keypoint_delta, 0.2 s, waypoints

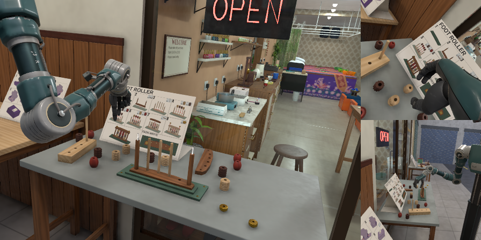R -229 306 1038, 0 100 9, -11 -8 99, 39, tips 15 20 124, 24 74 125, 6 74 125, -10 40 66, -21 39 59. Base. Camera 504, 3 28 96, 100 -9 0

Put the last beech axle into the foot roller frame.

R445501540499500491498502500t500500500i499501500m500500500r500500500l500500499 B500500500
